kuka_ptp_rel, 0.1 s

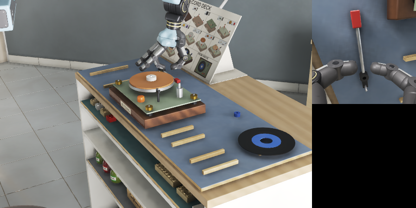R joints 5 78 38 77 -49 52 -137, 747 231 45, -16 -1 -99, -98 -7 16, 22, tips 0 -24 158, 30 122 159, 0 21 160, -30 122 159. Torso joints 755. Base. Camera 290 -1661 795, 19 89 -42, 97 -22 -4

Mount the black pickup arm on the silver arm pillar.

PTP_REL {A1 -0.01, A2 0.21, A3 -0.14, A4 -0.03, A5 -0.09, A6 -0.21, A7 0.00}
GRIP(22.3)
